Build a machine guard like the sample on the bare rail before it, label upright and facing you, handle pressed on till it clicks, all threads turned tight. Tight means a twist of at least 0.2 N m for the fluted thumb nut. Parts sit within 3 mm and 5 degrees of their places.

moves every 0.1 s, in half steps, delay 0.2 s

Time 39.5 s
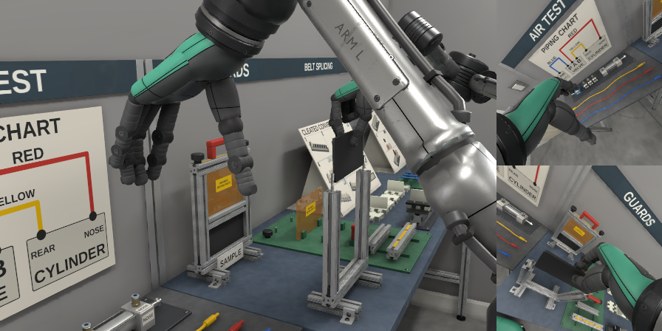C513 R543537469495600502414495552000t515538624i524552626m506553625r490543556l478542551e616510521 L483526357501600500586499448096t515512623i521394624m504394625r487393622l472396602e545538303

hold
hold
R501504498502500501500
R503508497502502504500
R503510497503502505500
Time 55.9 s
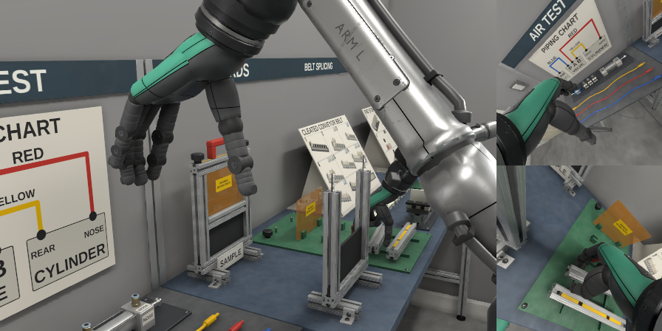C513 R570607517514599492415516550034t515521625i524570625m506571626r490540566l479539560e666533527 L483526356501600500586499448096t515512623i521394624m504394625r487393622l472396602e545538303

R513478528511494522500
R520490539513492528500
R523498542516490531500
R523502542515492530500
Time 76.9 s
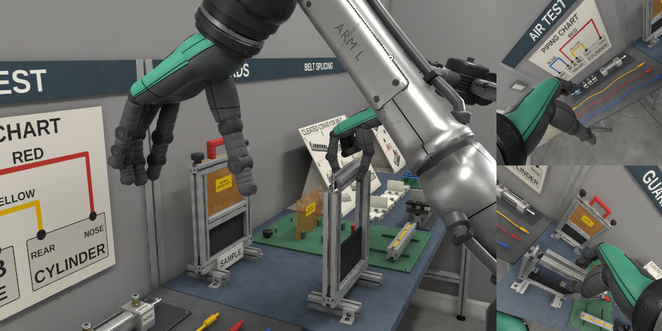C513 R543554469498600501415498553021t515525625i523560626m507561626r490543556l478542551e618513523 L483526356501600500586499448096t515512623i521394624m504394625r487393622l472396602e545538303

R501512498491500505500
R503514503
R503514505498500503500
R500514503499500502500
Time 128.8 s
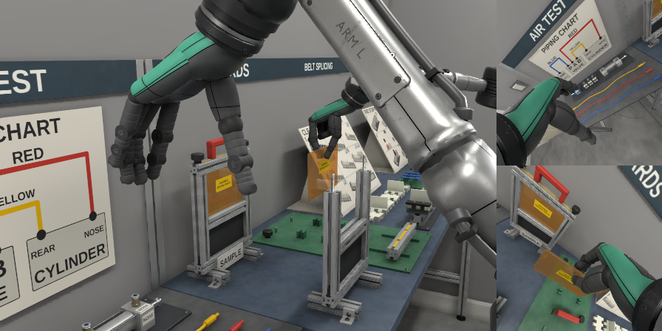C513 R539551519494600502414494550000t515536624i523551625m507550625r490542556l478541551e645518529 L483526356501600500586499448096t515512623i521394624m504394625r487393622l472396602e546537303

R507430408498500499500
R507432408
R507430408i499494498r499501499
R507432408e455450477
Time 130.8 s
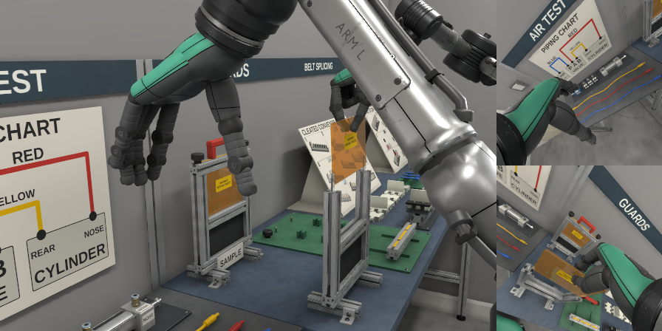C513 R543529469495600502414495550000t516536624i524551626m507550625r490543556l478542551e622499519 L483526356501600500586499448096t515512623i521394624m504394625r487393622l472396602e546537303

R506510499501494506500
hold
hold
hold
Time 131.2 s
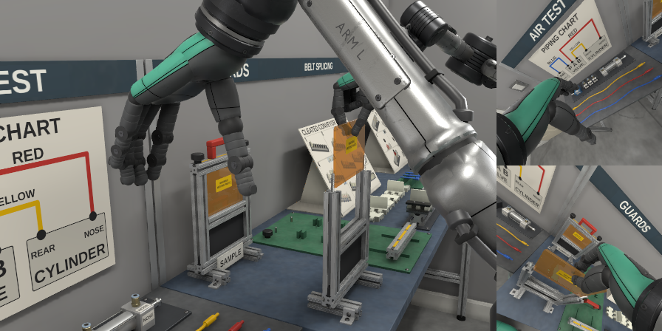C513 R543531469491600502412491547000t516536624i524551626m507550625r490543556l478542551e624500521 L483526356501600500586499448096t515512623i521394624m504394625r487393622l472396602e546537303

R500500497499500502500
hold
hold
hold
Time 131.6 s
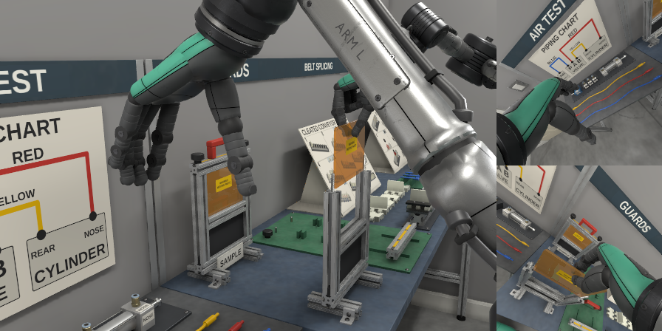C513 R543531469490600501412491547000t516536624i524551626m507550625r490543556l478542551e624501521 L483526356501600500586499448096t515512623i521394624m504394625r487393622l472396602e546537303

R500500500502500501500
hold
R500504500
R500508500
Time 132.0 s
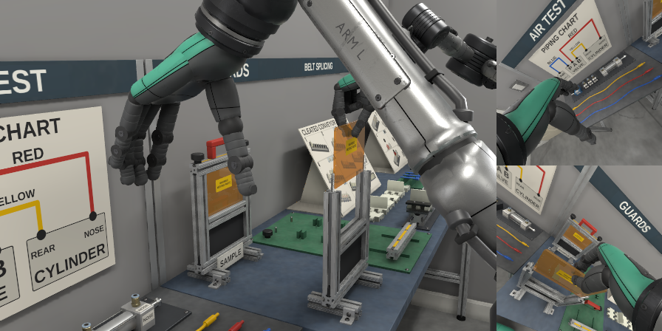C513 R543532469490599502412490547000t516536624i524551626m507550625r490543556l478542551e624501521 L483526356501600500586499448096t515512623i521394624m504394625r487393622l472396602e546537303

R500514500
R502516501
R502512501
hold
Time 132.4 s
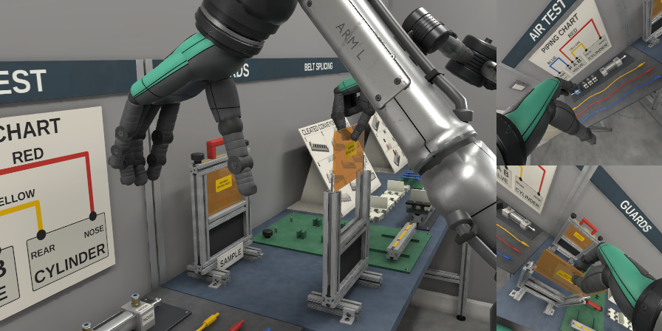C513 R543534469490599502412490547000t516536624i524551626m507550625r490543556l478542551e624501522 L483526356501600500586499448096t515512623i521394624m504394625r487393622l472396602e546537303

hold
hold
R501514498
R501534498e500504500
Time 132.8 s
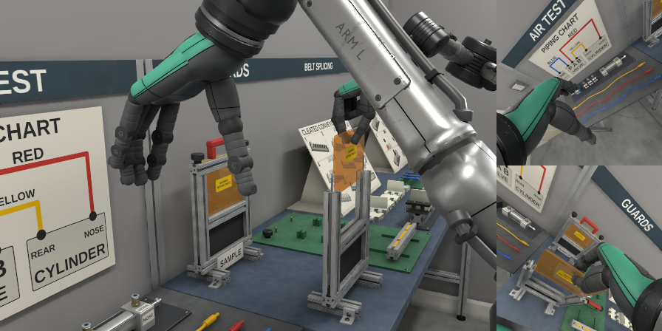C513 R543535469490599502412490547000t516536624i524551626m507550625r490543556l478542551e624502522 L483526356501600500586499448096t515512623i521394624m504394625r487393622l472396602e546537303

R500558500
R502568501
R502572501
R503564500
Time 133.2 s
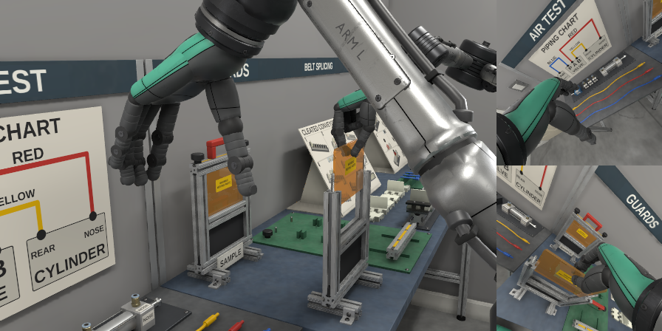C513 R543543469490599502412490547000t516536624i524551626m507550625r490543556l478542551e624503522 L483526356501600500586499448096t515512623i521394624m504394625r487393622l472396602e546537303

R501550498
R501536498
R500526500
R500522500
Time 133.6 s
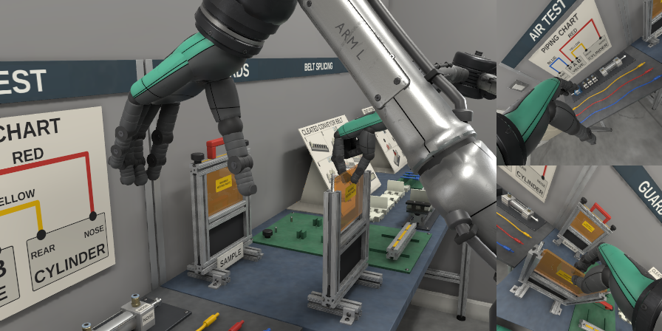C513 R543555469490599502412490547000t516536624i524551626m507550625r490543556l478542551e623509524 L483526356501600500586499448096t515512623i521394624m504394625r487393622l472396602e546537303

hold
hold
R501500498501500498500
hold
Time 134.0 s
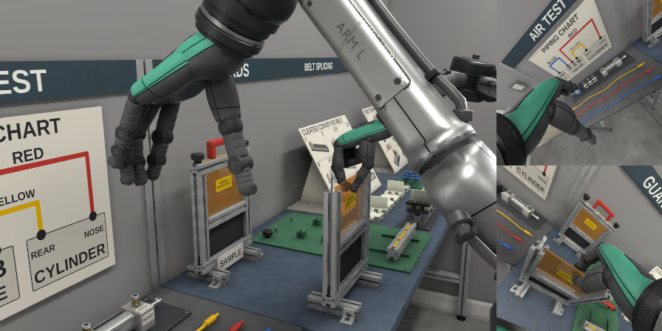C513 R543559469490599502412490547000t516536624i524551626m507550625r490543556l478542551e623511524 L483526356501600500586499448096t515512623i521394624m504394625r487393622l472396602e546537303

R500500500
hold
Rt500507498i500497499m499496498
Rt499500500i500499500m500499500
R500498500t500499500i500501500m500501500
Rt500499500i500502500m500502500
Rt500499500i500503500m500503500
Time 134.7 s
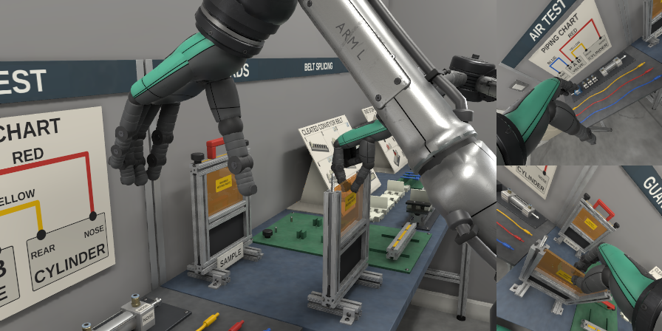C513 R544558469490599503412490547001t515535624i524552626m507551626r490543556l478542551e622511524 L483526356501600500586499448096t515512623i521394624m504394625r487393622l472396602e546537303

Rt500498500i500503500m500503500
Rt500494500i499509500m500510500r500499504l500499502
Rt500496500r500499503l501498505
Rt500498500i500506500m499506500r500498506l500499504
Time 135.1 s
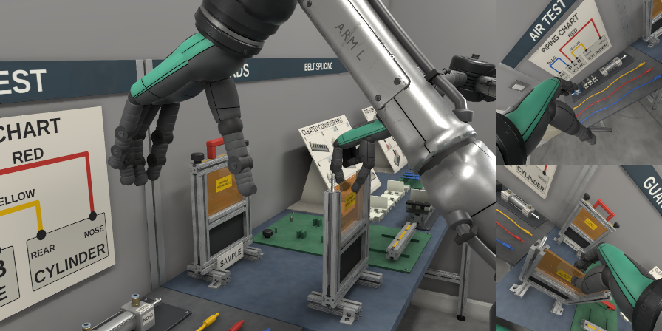C513 R543558469490599503412490547006t515533624i524554626m507554626r490543556l478542551e622511524 L483526356501600500586499448096t515512623i521394624m504394625r487393622l472396602e546537303

Rt500502500r500499504
Rl500500502
Rr500500502
R500496500t500498500i500502500m500502500r500500502l501500502
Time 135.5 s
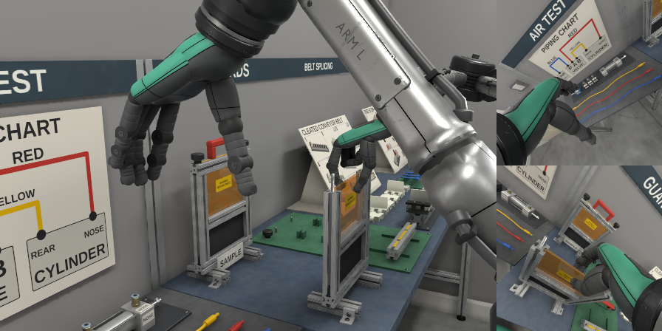C513 R544558468490599503412490547017t515530624i524562626m507562626r490541562l478540555e622511524 L483526356501600500586499448096t515512623i521394624m504394625r487393622l472396602e546537303

R500484500t500492500i500508500m500508500r500500502e504486498
R500466500t500487500i500513500m500513500r500500502l501500502
R502444501t500487500i500512500m500513500r500500502
R506432505
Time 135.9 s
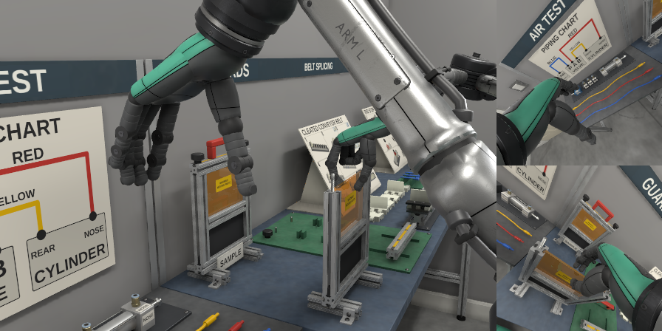C513 R543557469490599503412490547026t515526624i524568626m507567626r490541564l478540558e622510524 L483526356501600500586499448096t515512623i521394624m504394625r487393622l472396602e546537303

R525442530498502499500l500499501
R545462559
R563484581500502497500e610520526
R571496587500500497500
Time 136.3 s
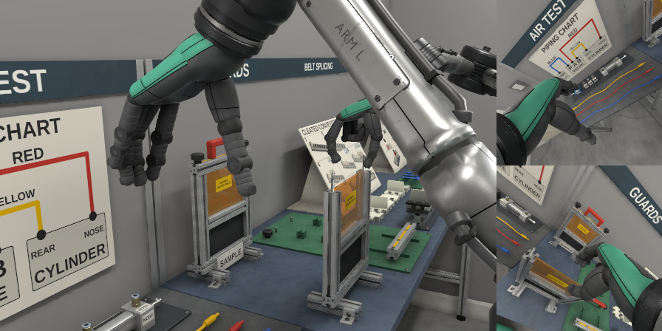C513 R546545472491600502413491548047t515516624i524577626m507578626r490541566l479539560e626507524 L483526356501600500586499448096t515512623i521394624m504394625r487393622l472396602e546537303

R572502589500500497500
R571502590500500497500
R570502589499502494500
R570502589
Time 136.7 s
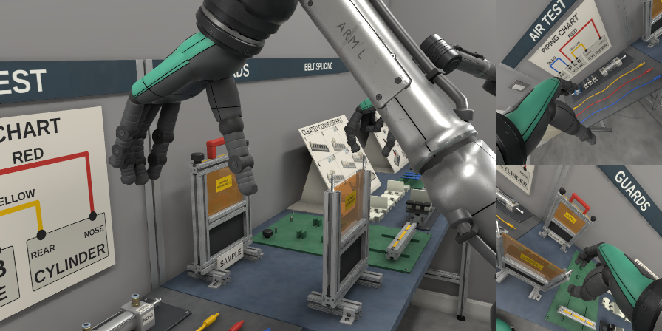C513 R560544490491600502413492548047t515516624i524577626m507578626r490541566l478539560e649513528 L483526357501600500586499448096t515512623i521394624m504394625r487393622l472396602e546537303

R571500587
R572502589500500497500
R571508587500502497500
R567520587499502494500
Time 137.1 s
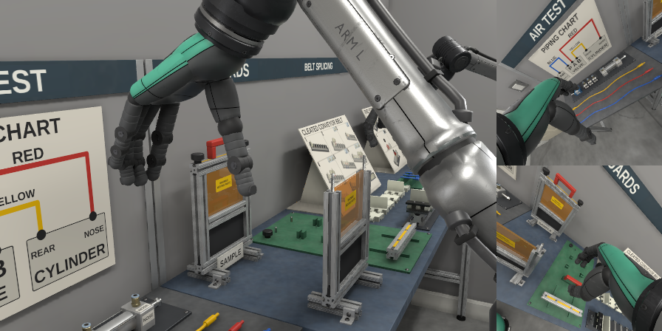C513 R574544507494600501413494548047t515516624i524577626m507578626r490541566l478539560e673522525 L483526356501600500586499448096t515512623i521394624m504394625r487393622l472396602e546537303

R557544573e563538456 Le500500500
R545572559499502494500
R527594537
R513606518
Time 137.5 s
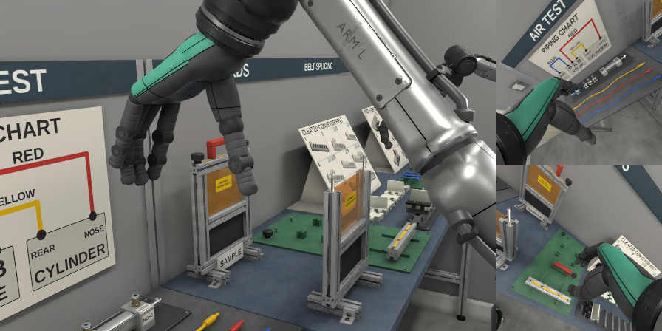C513 R587551523496600501413496549047t515516624i524577626m507578626r490541566l478539560e689530516 L483526356501600500586499448096t515512623i521394624m504394625r487393622l472396602e546537303

R503612505500500497500
R500614500500502497500e509504492 Le500498500
R498612499500502497500e502504497
R498606499
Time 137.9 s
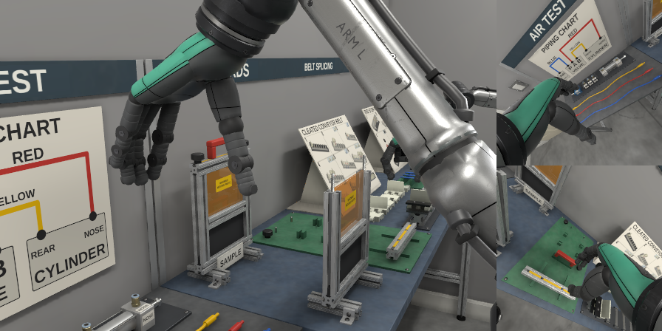C513 R589572527499600500413499550047t515516624i524577626m507578626r490541566l478539560e696532510 L483526356501600500586499448096t515512623i521394624m504394625r487393622l472396602e546537303

R500594500
R500580500501502498500
R500560500
R500544500
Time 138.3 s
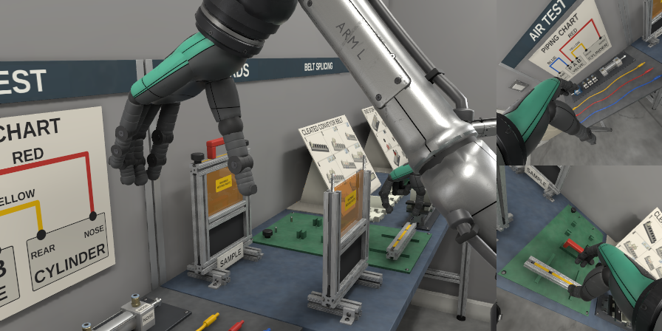C513 R589592527500600500414500551047t515516624i524577626m507578626r490541566l478539560e695532510 L483526356501600500586499448096t515512623i521394624m504394625r487393622l472396602e546537303

R500522500
R500508500
hold
hold
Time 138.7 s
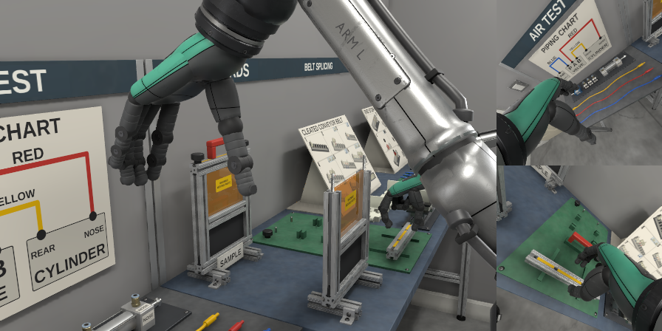C513 R589600527500600500414500551047t515516624i524577626m507578626r490541566l478539560e693532512 L483526356501600500586499448096t515512623i521394624m504394625r487393622l472396602e546537303

R500510500497498500500t500502500i500498500m500499500
R502522501t500510499i500494499m500495499r500500499l501500499
R502534501t500503500i500497500m500497500r500499500l501500500
R500538500t500506499i500496499m500496499
R500536500t500498500i500501500m500499500
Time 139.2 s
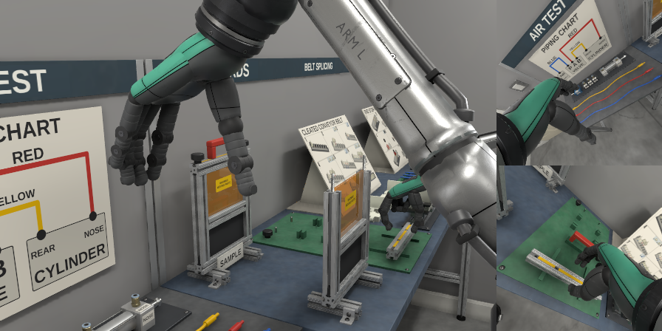C513 R589602527500600499414501551042t515519624i524575626m507577626r490541566l479539560e693532513 L483526356501600500586499448096t515512623i521394624m504394625r487393622l472396602e546537303

R500528500i500501500
R500516500
R500506500
hold
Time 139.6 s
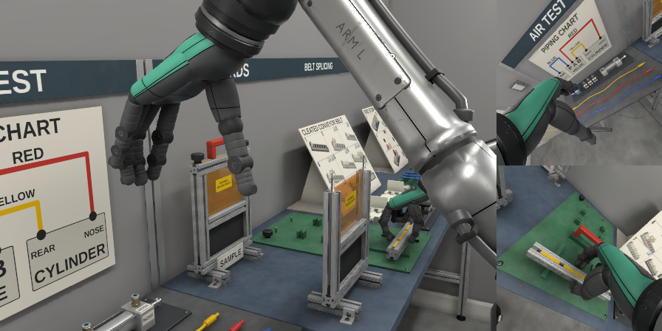C513 R589609527500600499414501550037t515521624i524573625m507574625r490540566l479539560e691531514 L483526356501600500586499448096t515512623i521394624m504394625r487393622l472396602e546537303

hold
Rt500504500i500495500m500495500
hold
Rt500504500i500495500m500495500
Rt500500501i500495500m500495500
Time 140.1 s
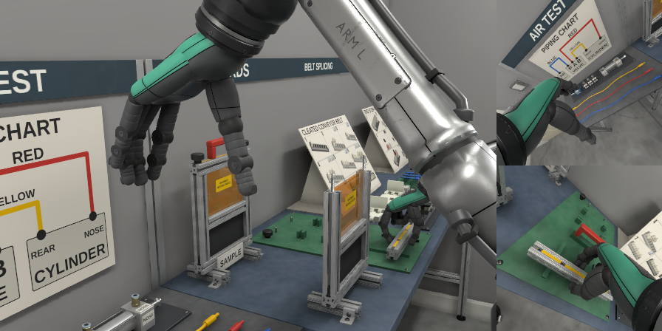C513 R589610527500600499414500551034t515522624i524571625m507571625r490540566l479539560e690531515 L483526356501600500586499448096t515512623i521394624m504394625r487393622l472396602e546537303

Rt500498500i500495500m500495500
Ri500495500m500495500
Ri500495500m500495500
Ri500495500m500495500
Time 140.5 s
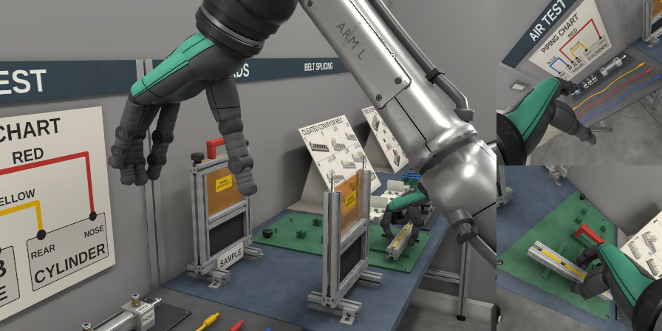C513 R589610527500600499414500551028t515522624i524565625m507565625r490540566l479539560e690531515 L483526356501600500586499448096t515512623i521394624m504394625r487393622l472396602e546537303

Ri500495500m500495500
Ri500494500m500495500
Rt500502500i500499500m500499500
Rt500508499i499498499m500498499r500501499l500500499
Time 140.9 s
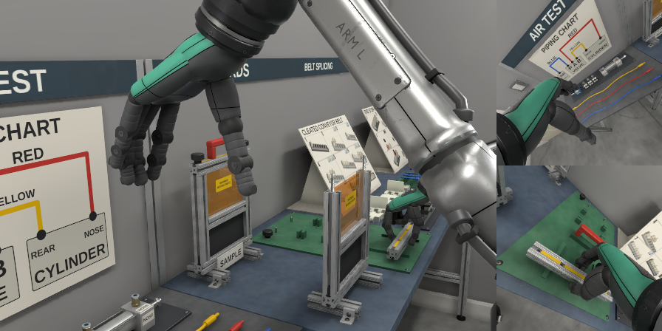C513 R589610527500600499414500551024t515520624i524559626m507559626r490540566l479539560e690531515 L483526356501600500586499448096t515512623i521394624m504394625r487393622l472396602e546537303

Rt501515498i499497498m499497498r500500497l500500497
Rt501517497i499494498m499494497l501500497
R500490500t501515497i499493498r500500497
R500476500t501515496i499491497m500491496r500500497l501501497
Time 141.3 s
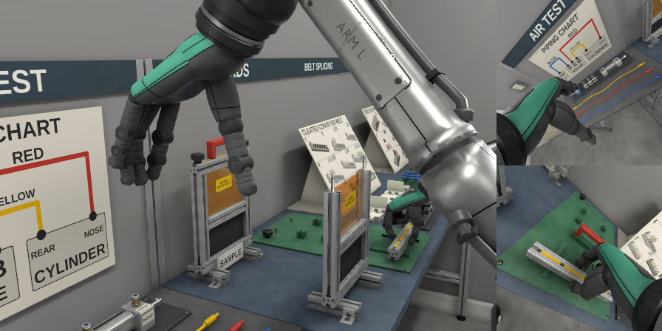C513 R589610527500600499414500551021t515523624i524559625m506559626r490540564l479539558e690531515 L483526356501600500586499448096t515512623i521394624m504394625r487393622l472396602e546537303

R500454500e514506486
R501434498t501515497i498491497r500500497l500500498e519508482
R501414498m499492497r500501497l500500498
R500398500
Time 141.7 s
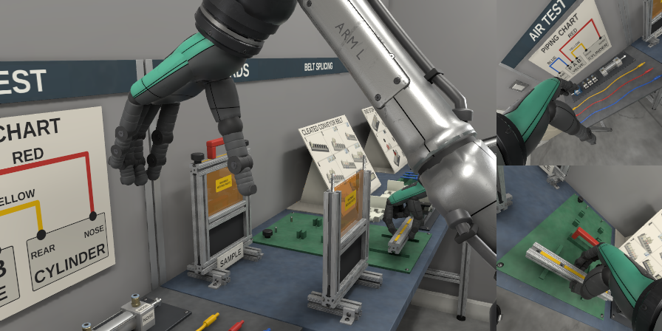C513 R589604527500600499414500551020t515523624i524558625m507559625r490540561l479540555e692532513 L483526357501600500586499448096t515512623i521394624m504394625r487393622l472396602e546537303

R498390499
R498386499t501516496r500501498l500501498
R500384500e499506502
R500382500e490506510
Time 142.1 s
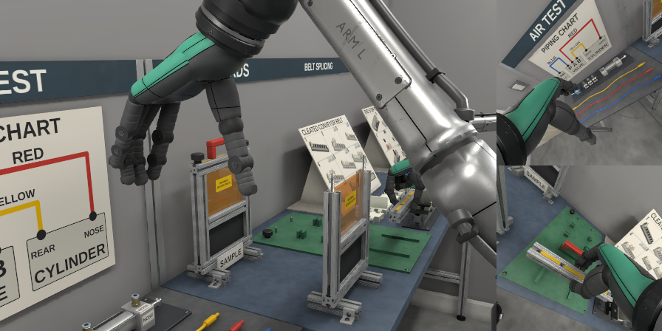C513 R589584527500600500414500551020t515523625i523558626m506558626r490541558l479540553e695532510 L483526356501600500586499448096t515512623i521394624m504394625r487393622l472396602e546537303

R497384495r499501499l500501499e479500519
R492386488
R477398474
R461412453
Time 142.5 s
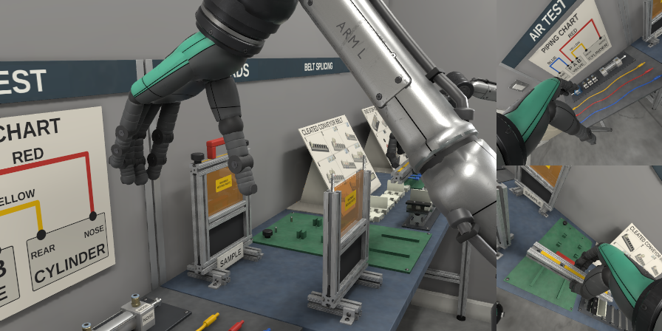C513 R589561526500600499414500551020t515523624i523558626m506558626r490542556l478541551e694533511 L483526356501600500586499448096t515512623i521394624m504394625r487393622l472396602e546537303

R446434433
R436456420
R429474415
R429484413
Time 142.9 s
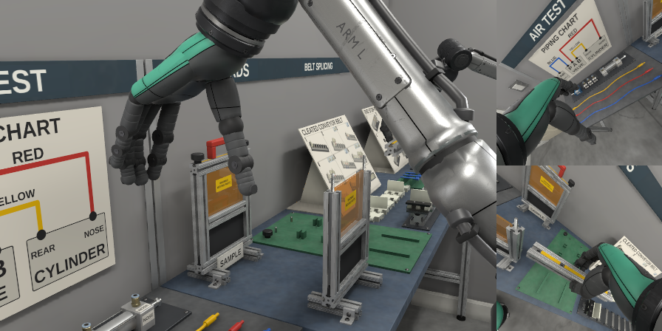C513 R581545516500600499414500551020t515523624i523558626m506558626r490542556l478541551e683527520 L483526356501600500586499448096t515512623i521394624m504394625r487393622l472396602e546537303

R429486413
R430486411e391446518
R428484411
R429482413
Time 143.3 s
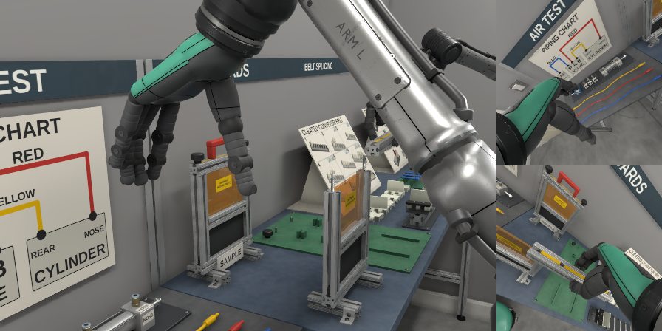C513 R567542499500600499414501550020t515523624i523558626m506558626r490542556l478541551e663518527 L483526356501600500586499448096t515512623i521394624m504394625r487393622l472396602e546537303

R430484411
R434486413
R437488422e403462471
R446494433e420468469
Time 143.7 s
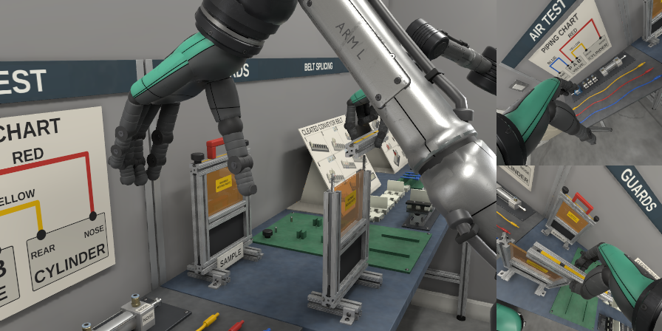C513 R553539481501600499414501551020t515523624i523558626m506558626r490542556l478541551e639508527 L483526356501600500586499448096t515512623i521394624m504394625r487393622l472396602e546537303

R463506453
R483520476
R497524495
hold
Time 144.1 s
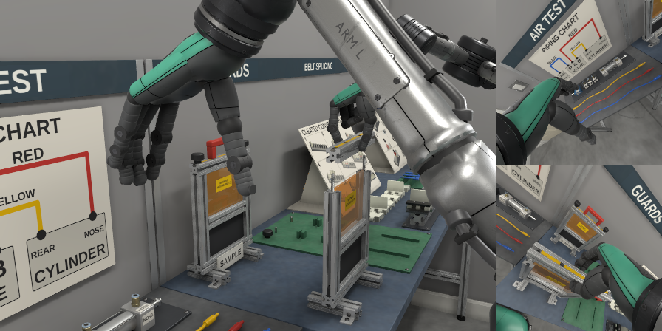C513 R543539469501600499414501551020t515523624i523558626m506558626r490542556l478541551e622502521 L483526356501600500586499448096t515512623i521394624m504394625r487393622l472396602e546537303

R502502501
R501498498
hold
hold
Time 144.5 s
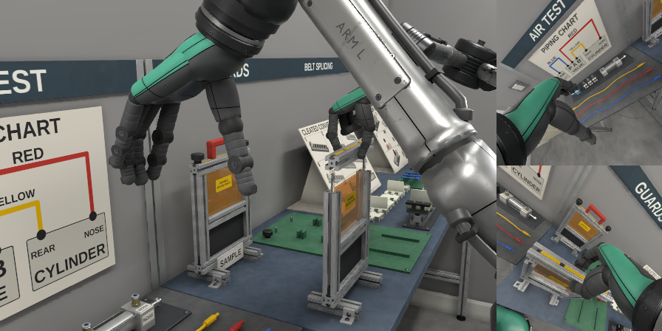C513 R543542469500600499414501551020t515523624i523558626m506558626r490542556l478541551e621503521 L483526357501600500586499448096t515512623i521394624m504394625r487393622l472396602e546537303

hold
R499506502500500503500
R497514500
R497518500
R499516502499500502500
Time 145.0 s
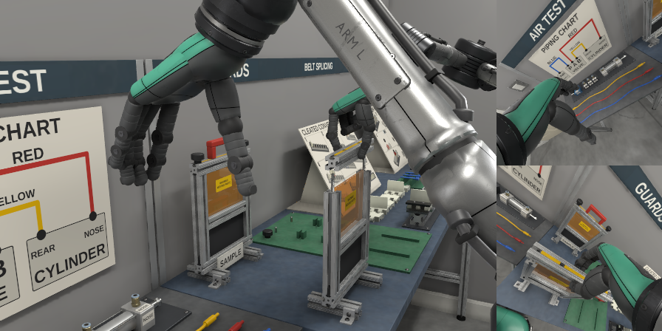C513 R543542469500600499414500550020t515523624i523558626m506558626r490542556l478541551e621503521 L483526356501600500586499448096t515512623i521394624m504394625r487393622l472396602e546537303

R500518500
R502520501
R501522498
R500522500
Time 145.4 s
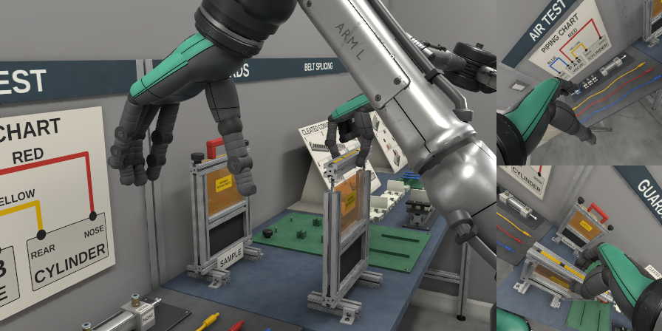C513 R542546469498600499414499550020t515523624i523558626m506558626r490542556l478541551e621505522 L483526356501600500586499448096t515512623i521394624m504394625r487393622l472396602e546537303

R500522500
R502520501
R502512501
hold
